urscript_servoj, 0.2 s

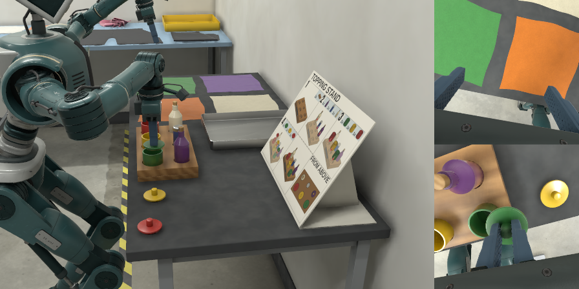R joints 104 67 -91 131 -78 95 -111, 331 -243 923, 0 0 -100, -8 -100 0, 15. L joints 125 86 -90 104 97 -110 19, 374 461 1056, 24 0 -97, 0 -100 0, 110. Torso joints 291. Base. Camera 304 -1444 1448, 15 90 -41, 99 -16 1
servoj([1.8081, 1.1617, -1.5811, 2.2890, -1.3648, 1.6621, -1.9290]) # right
rq_move(221) # right
servoj([2.1823, 1.4988, -1.5714, 1.8155, 1.6925, -1.9147, 0.3383]) # left
rq_move(0) # left
set_torso([0.291])
set_base([0.000, 0.000, 0.0000])

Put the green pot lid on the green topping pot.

servoj([1.7951, 1.0524, -1.6128, 2.3096, -1.3850, 1.6069, -1.8088]) # right
rq_move(254) # right
servoj([2.1787, 1.5044, -1.5743, 1.8225, 1.6908, -1.9079, 0.3390]) # left
set_torso([0.294])
set_base([0.000, 0.000, -0.0001])
